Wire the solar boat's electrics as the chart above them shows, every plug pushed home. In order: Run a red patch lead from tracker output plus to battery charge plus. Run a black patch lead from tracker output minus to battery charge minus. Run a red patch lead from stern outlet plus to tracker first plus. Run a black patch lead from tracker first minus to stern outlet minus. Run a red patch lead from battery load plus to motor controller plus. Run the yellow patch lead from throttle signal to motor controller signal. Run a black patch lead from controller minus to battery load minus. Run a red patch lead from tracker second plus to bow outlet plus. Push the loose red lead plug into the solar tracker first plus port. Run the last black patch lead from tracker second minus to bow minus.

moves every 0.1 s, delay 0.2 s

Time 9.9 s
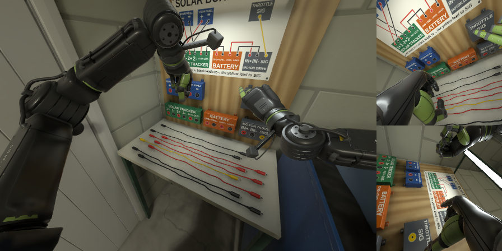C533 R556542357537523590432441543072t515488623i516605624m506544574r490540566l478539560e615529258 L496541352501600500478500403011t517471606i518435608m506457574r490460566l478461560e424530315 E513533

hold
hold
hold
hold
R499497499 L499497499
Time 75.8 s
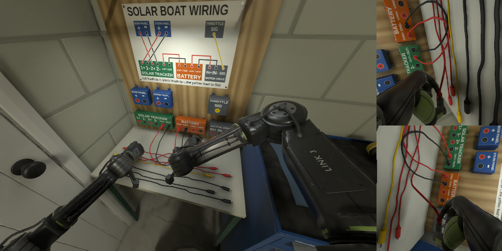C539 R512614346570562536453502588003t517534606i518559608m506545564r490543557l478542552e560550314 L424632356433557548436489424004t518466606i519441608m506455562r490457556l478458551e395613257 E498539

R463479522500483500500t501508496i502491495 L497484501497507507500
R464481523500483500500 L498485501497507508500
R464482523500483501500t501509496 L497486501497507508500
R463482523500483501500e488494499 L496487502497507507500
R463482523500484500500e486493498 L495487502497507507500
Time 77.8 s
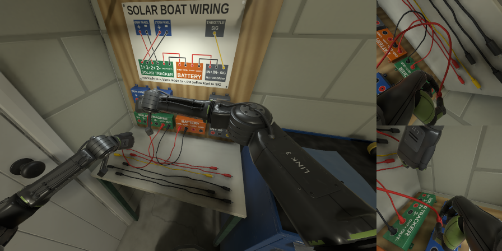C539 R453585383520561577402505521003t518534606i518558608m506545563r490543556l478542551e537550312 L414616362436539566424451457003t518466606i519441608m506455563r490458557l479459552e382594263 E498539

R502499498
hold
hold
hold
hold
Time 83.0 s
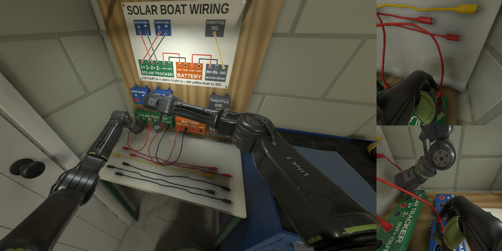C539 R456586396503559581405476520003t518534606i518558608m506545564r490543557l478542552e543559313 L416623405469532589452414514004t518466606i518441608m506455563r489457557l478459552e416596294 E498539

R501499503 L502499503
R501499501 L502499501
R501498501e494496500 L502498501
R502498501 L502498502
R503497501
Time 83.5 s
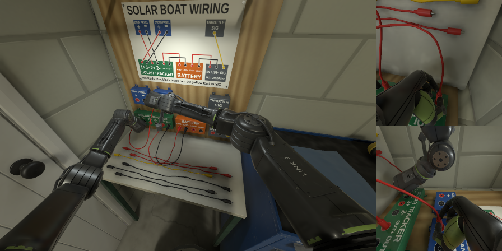C539 R456586399502559581405476520003t518534606i518558608m506545564r490543557l478542552e541559313 L417624408469532589452414514004t518466606i518441608m506455563r489457557l478459552e419593296 E498539

R503497501r500500499 L503498501t500495498i501506498r500500499
Rt500505498m500500499 L503498501t500494498
Rt500506498i501493497l500500499 L502498501t499493497i501507497l501499499
Rt500507497i501493496 Lt500492497i502508496m500500499
Rt500508497i501492496 Lt500491496i502509495
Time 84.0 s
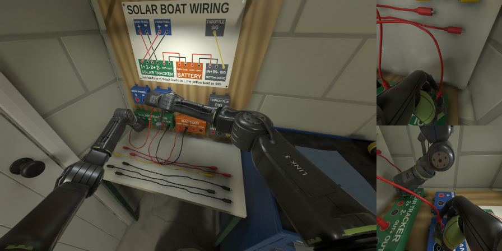C539 R456585399502559581405476520003t518534606i518558608m506545563r490543556l478542552e541557313 L417623409469532589452414514003t518466606i518442608m506455563r490457556l478459552e420592298 E498539

Rt500509496i502491495
hold
hold
R503498501t501516491i503485490m500500501l501500501 Lt501484492i502515491m500500501l500501501
Rt502522486i504479485 L503498501t502478487i504521486
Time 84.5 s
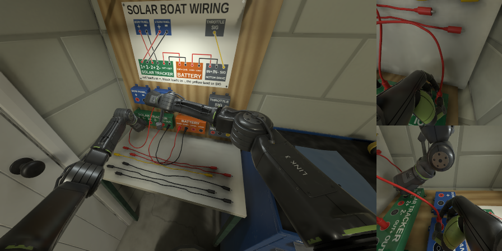C539 R456585400502559581405476520003t518534606i519558608m506545563r490543556l478542551e541557313 L417623409469532589452414514003t518466606i519442608m506455563r490457556l478458551e420592298 E498539

R504498503t502523486 L503498502t502477486i504521485
R506499504i505478484m500500499 L504498503i504522485
R507499506 L505497505t502477485m500500499l500499499
R508500509t501523485l500500499 L505497507
R509500511 L505497509
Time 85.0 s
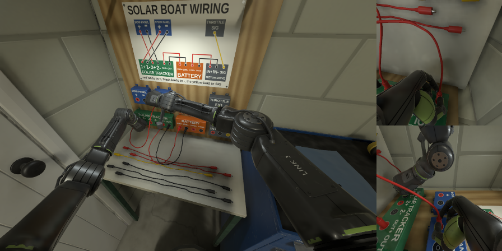C539 R457585400502559581405475520003t519534606i519558608m506545563r490543556l478542551e541557313 L418623410468532589452414514003t518466606i519442608m506455563r490457556l478459551e421592299 E498539

R510500512 L505497510
R511501513 L505497510
R510501513 L505497509
R510501511 L505497508
hold
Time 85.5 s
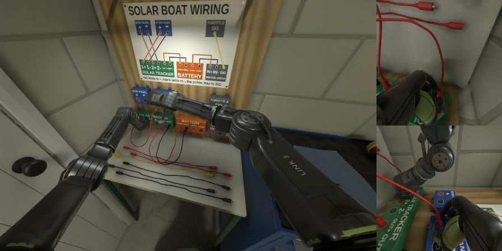C539 R457584403501559581405475519003t521534606i518558607m506545563r490543556l478542551e540557314 L419623413468533589452414515003t519466606i519441608m506455562r490457556l477458551e424589302 E498539

R510501511
hold
hold
R509501510t500523486i505480487 L504498507t501478487i504521485
R506501505t499512494i502489494 L502498503t500489495i502511494
R502501500t500499500i500499500 L501498499t500501500i500501500
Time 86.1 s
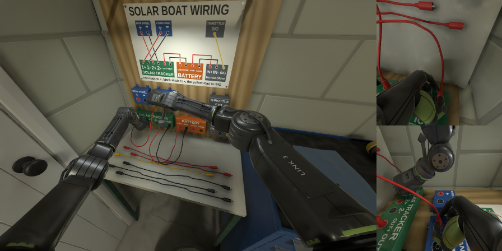C539 R458584404501559581405475519003t521534606i518558607m506545563r490543556l478542551e540557314 L419623413468533589452414514003t520466606i519441608m506455562r490457556l477458551e424588303 E498539

R502501499t500497500i500502500 L501498499t500503500i500498500
R503500500t500495501i499505500 L502497499t500505500i499495500
R502498499t499494501i499507500m500499503r500499502l500499502 L503497498t499506502i499492500m500501503r500501502l501501502
R501494496t497497500i499506500m500498507r500499504l500499503 L504496496t498504501i499495500m500502507r500503504l500501503
R501488493t497500499m500498507r500497505l501498506 L508494493t498501500m500502508r500502506l501501504
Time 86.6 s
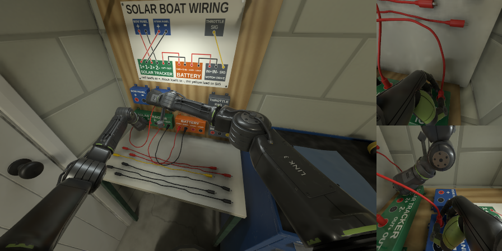C539 R457585402502559581405476520008t521530607i518562607m506545563r490543556l478542551e540557312 L419623411469532589452414514008t520469606i519439608m506455562r490457556l477458551e422590299 E498539

R502484491i500501500m500499507r500498506l500499504 L510492489m500501507r500501504l501502506
R501484484t499501500i500499500m500500505r500500504 L506490482m500499505
R498486477r500501504l500500502 L501488477r500500502l500500503e489514486
R499490475500502500500m500501502r500500502 L499489475501499499500m500499502r500500502l500500502
R503494474499504499500r500500502 L499491476501497498500m500500501
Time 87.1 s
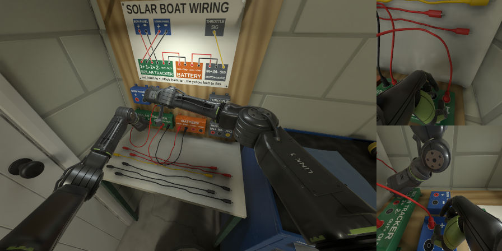C539 R457579397502559581405475520010t518529606i517566608m506543573r490541563l478540556e543554313 L421619405469532589452414514011t518472606i518435608m506457573r490459562l478461558e419594296 E498539

R513503473498508499500r500499501l501500501 L499496477503493495500r500500502
R521509472498512499500e516505501 L500499478505489492500r500500502
R527515472498515499500l500500501e514507501 L501502480505486491500
R530518472498517499500e512506501 L501504481505485490500
R531520473497517498500l500499501e508508500 L501505481506485490500
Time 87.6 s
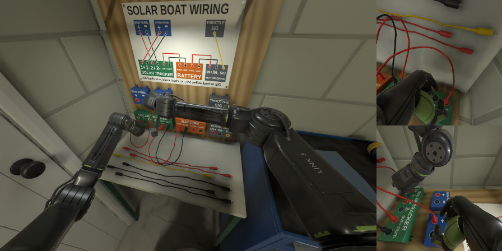C539 R463581383514560578409477534010t518529606i517565608m506544574r490540566l479540558e551555314 L421618393461531587443418503012t518472606i518435608m506456574r490459565l478461559e413604286 E498539

R530520474497517498500e505509500 L500504482506486490500e503512492
R530520473497518498500 L500504482506486490500e508517483
R530519474497518498500 L500504482507485490500
R531522473497518498500 L502506481506485490500
R531521474497518498500 L501503482506485490500
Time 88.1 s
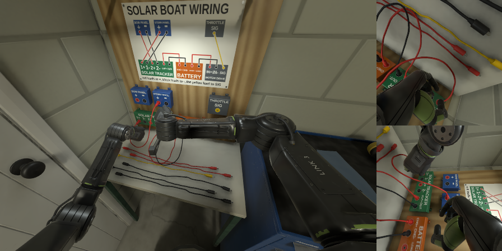C539 R480591368539563567424481562010t518529606i517565608m506544574r490540566l479539559e556559314 L420621382444532577430432477012t518472606i518435608m506456574r490459565l478461559e415614277 E498539

R531521474496517498500 L501504482506486490500
R531520474497517498500 L500504482506486490500
R531521474497518498500e500514498 L500504482506485490500
R531521474497518498500e501513498 L500504483506485490500
R531521474497518498500e502507499 L500504483505485490500
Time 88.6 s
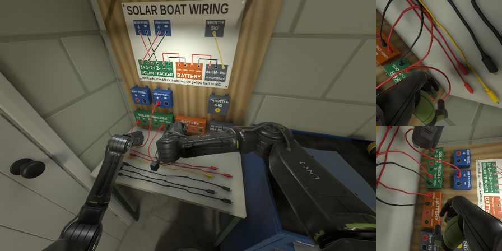C539 R497603353559565548447486584010t518529606i517565608m506544574r490540566l479539559e558566313 L419624372432537563428451451012t518472606i518435608m506456574r490459565l478461559e421623267 E498539

R530521474496517498500e497481503 L500504482505485490500e507508486
R531520475496517498500e492461505 L500503482506485490500e501506486
R532519475497518498500e490463503 L499504482506486490500e499505486
R532520474497519498500e491475501 L499504482506486490500e501505487
R532520475496519498500e494485500 L499503482506485490500e500504488
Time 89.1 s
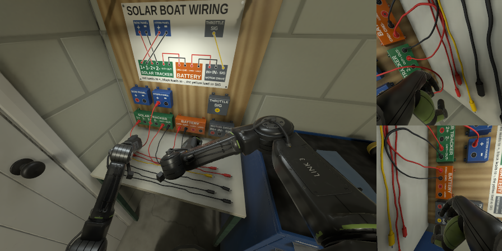C539 R514615339572566523476492597010t518529606i517565608m506544574r490540566l479539559e558561314 L418627363424546547437471427012t518472606i518435608m506456574r490459565l478461559e426628259 E498539

R532520475496518499500e498493500 L500503482506485490500e502504488
R532520475497518499500e501498500 L500504482506485490500e500504489
R533520475497518499500e505503500 L500504483506486490500e501503489
R531520476497517499500e508508500 L498503483505486491500e499502490
R524516480497513499500e508509500 L499502486504489492500e501502493
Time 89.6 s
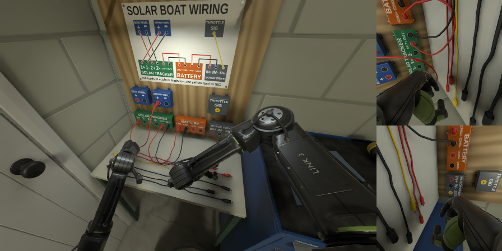C539 R532626324576564495509497600010t518529606i517565608m506544574r490540566l479539559e556554314 L417630353424557532456491410012t518472606i518435608m506456574r490459565l478461559e426631252 E498539

R517511486498509499500e506507500 L500501490503492495500e505503495
R509505493499505499500
L500499498500499499500
R500499499
hold
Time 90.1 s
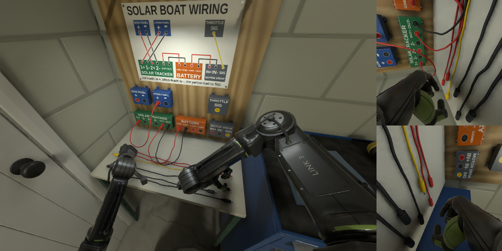C539 R541633317575563479527500596010t518529606i517565608m506544574r490540566l479539559e559557314 L417632347426563524470500405012t518472606i518435608m506456574r490459565l478461559e427632248 E498539

hold
hold
R501503499500501500500 L501507500
R502507498500502500500 L500516500500501500500
R502509498500503500500 L500521500500502500500
R501510498500504500500 L500521501
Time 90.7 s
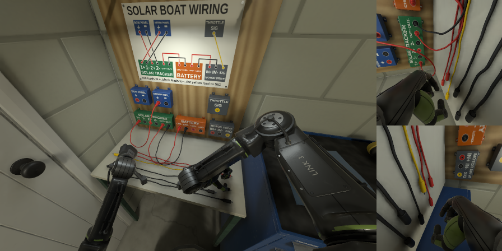C539 R541633316575563479528500596010t518529606i517565608m506544574r490540566l479539559e559558314 L417633347426563524470500405012t518472606i518435608m506456574r490459565l478461559e427632247 E498539

R501510498500504500500 L500517500
R502511498500503500500 L501512500
R502511499500503501500 L502506500
R502510499500503501500 L502502501
R502511498 L501499502
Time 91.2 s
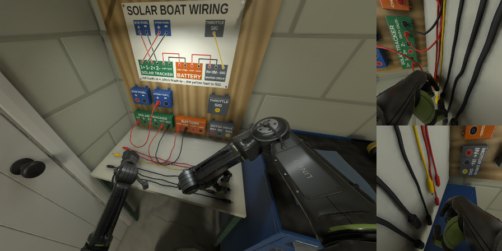C539 R542639316573562474534500594010t518529606i517565608m506544574r490540566l479539559e559563314 L416643348427563525468500405012t518472606i518435608m506456574r490459565l478461559e427633244 E498539

R501512499 L501499503
R500510499 L501502501
R500507499 L501504500
L501503499
hold
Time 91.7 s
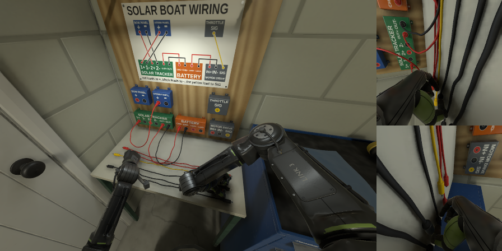C539 R542646315572563471536501593010t518529606i517565608m506544574r490540566l479539559e558568313 L417645349427563525468500405012t518472606i518435608m506456574r490459565l478461559e428633244 E498539

R501502500500500500500
hold
Li499501500
R500501499 L500502500
Rt501504501i500495501 L499502500t500495501i500505500
Li501505500
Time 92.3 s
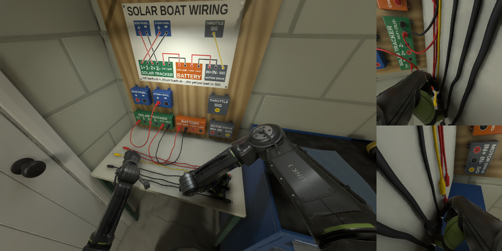C539 R542646316572563472536500593010t517529606i517565607m506544574r490540566l479539559e558568314 L417645350427563525468501405011t517471606i517435608m506456574r490459565l478461559e428633245 E498539

Rt501504500 Li501505500
R501501498t501503500i501494500 Lt501498500i501506500
Lt501498500
Ri501494499 Li501506500
Rt500497500i500498499 Lt501501499i501502499
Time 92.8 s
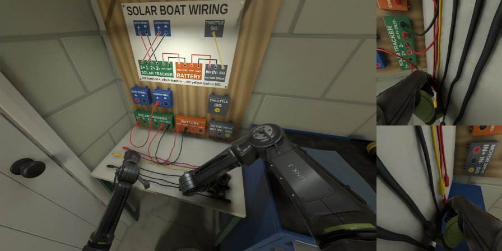C539 R542646316572563472536500593005t517533606i518562609m506544574r490540566l479539559e558568313 L417645350427563525468501405005t517467607i518439608m506456574r490459565l478461559e428633245 E498539

Rt501501498i501496497m500500499 L499502498499500501500t501496497i501506497m500500498r500500499l501500499
Rt501505497i502493496m500500497r500500497l501500498 Lt501492496i502510495m500500497r500500497l501500497
Rt501508496i502491495 L499502497t501491496i502511495m500500497
Rm500500497l501501497 Lm500500497r500500497
Rt501507497i501491496m500500497r500500497l501500497 Lm500500497r500500497l501499498
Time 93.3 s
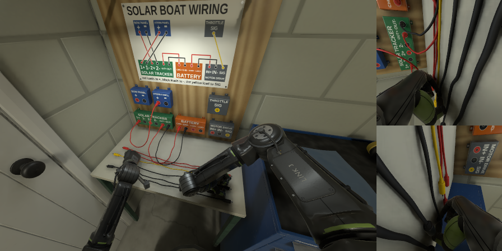C539 R542646316572563472536500593003t517534605i518559607m506544573r490540565l479539559e558568313 L417645350427563525468501405003t518466606i518441608m506456572r490459564l479461558e428633245 E498539

Rm500500497 Lm500500497l501499498
Rm500500497r500500497l500500498 Lt501491496m500500497r500500497l500499498
Rm500500497r500500497l500500498
L499502498m500500497r500499497l500500498
R499497499m500500497r499501497l500501498 L500499498
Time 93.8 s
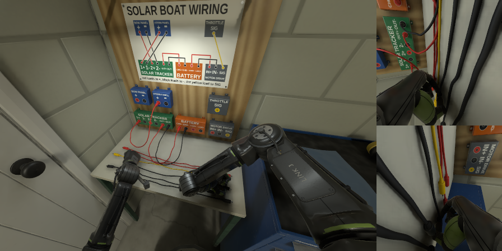C539 R542646316572563472536500593002t518534605i518559607m506544568r491540561l480539555e558568313 L417645350427563526468501405002t518465606i519441608m506456568r490459560l479460554e428633244 E498539

R498492499 L501493497m500500497r500499498l500499498
R497481500t500506497i501492496m500501498e500485502 L503482497
R496471501t500503499i501495498m500501498r500501499l500501499e499479502 L504470498t500493496i501509495m500499498r500499499l500499498
R495462502500499500500t500502499i501496498m500501499r500502499e499471502 L503459498500501501500t500496498i501507497r500499499
R494459504500497500500e496462501 L502454496499503502500i501506497e498499511
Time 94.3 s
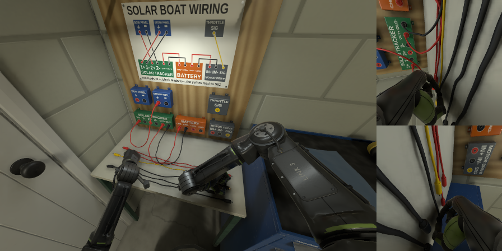C539 R541642316572563472536500593002t518534606i518559608m506544564r490540557l479540552e558565313 L417642349427563525468500405002t518466606i519441609m507456564r490459557l478459552e428633245 E498539

R488464508501493500500i501495498e487458499 L500454493497506504500t500496498l500500501e489494518
R482471513502489501500i501496498e482464498 L499457491496509506500m500500501e481491518
R476479517502486501500e483476497 L497461489495511509500t501495498i501506497e478490515
R474483519502484501500m500500501 L497462488495513510500t501494497i501507496l501500500
R474485520503483501500 L498463488495514510500t501493497i501508496r500499500
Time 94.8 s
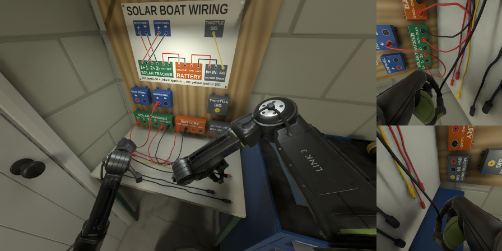C539 R535623320574564481526499596003t518534606i519559608m506545563r490542556l478541552e553546313 L418619347425559530459495409003t518466606i519442609m506455563r490458556l478458551e423630253 E498539

R474485520503482501500 L498463487494513510500t500492496i501509495m500500499
R473485520503482501500i500496498 L497462487494513510500t501491496
R474485520503482502500t500503498i501495497 L497463488494514510500t501490495i502510494
R474486520503482502500t500504498i501494497m500500499r500501500 L498468491494514510500
R475486520503483502500t500505498i501493497 L499476496494513510500
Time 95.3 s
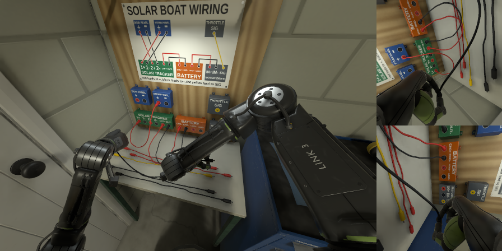C539 R520615333576565508494494600003t518534606i519559608m506545564r490542556l478541552e546538312 L416598340424548544441476423003t518466606i518442609m506455563r490457556l478458551e411622261 E498539

R475485521503483502500t500506497i501493496 L501490507495513509500t501492496i502508495r499500499l500500499
R475485521503482502500t500507497i501492496l500501499e505498500 L503504517495514509500t500495498i501506497
R475486520503482502500i501491495e512507503 L504514524494514510500
R475486520503482502500t501509496i502490495r499500499e516514505 L505520528494514510500
R476486521503482501500e514511504 L505522529495514510500t501493497i502507496
